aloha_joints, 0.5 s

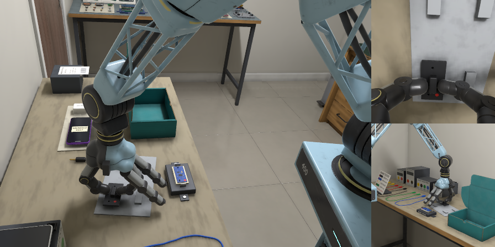R joints -25 42 -39 116 43 38 136, 643 -54 22, 0 0 -100, -100 -2 0, 14, tips 0 -20 158, 30 125 157, 0 17 160, -30 123 158. Torso joints 495. Base. Camera 504 498 624, -4 -83 -55, -100 -1 9
[-0.443, 0.732, -0.677, 2.018, 0.758, 0.660, 2.380, 0.09, 0.000, -0.020, 0.158, 0.030, 0.125, 0.157, 0.000, 0.017, 0.160, -0.030, 0.123, 0.158, 0.495, 0.000, 0.000, 0.000]

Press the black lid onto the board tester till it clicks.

[-0.443, 0.732, -0.677, 2.018, 0.758, 0.660, 2.380, 0.00, 0.000, -0.016, 0.155, 0.030, 0.118, 0.163, 0.000, 0.008, 0.157, -0.030, 0.120, 0.160, 0.495, 0.000, 0.000, 0.000]
